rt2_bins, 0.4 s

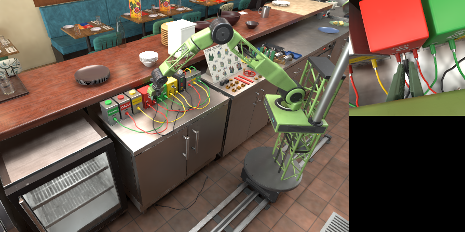R 1027 35 959, 28 -28 -92, -71 -70 0, 12. Base. Camera 760 1443 1913, 6 -79 -61, -100 -7 -1

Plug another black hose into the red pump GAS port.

0 128 128 128 128 128 128 254 128 128 128
